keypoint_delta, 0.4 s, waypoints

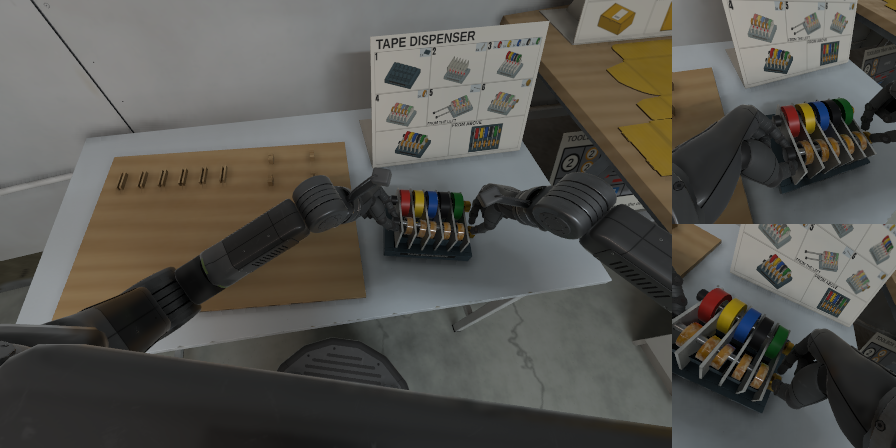R 289 543 316, -14 99 -9, 8 10 99, 2, tips 16 33 123, 17 57 123, 7 44 68, -10 41 60, -22 40 55. L 120 543 328, 66 73 -20, -8 -20 -98, 10, tips 15 -28 124, 16 -59 124, 7 -45 63, -10 -43 56, -22 -41 51. Base. Head 7 58. Camera 622, 0 86 50, 100 0 0

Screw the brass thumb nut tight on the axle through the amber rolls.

R501508498500500504499500496t500503499i500499500m500500500r500500500l500501500 L500509500501502509499499490t502482495i501509497m500500500r500500500l501501501 B500500500 E499500
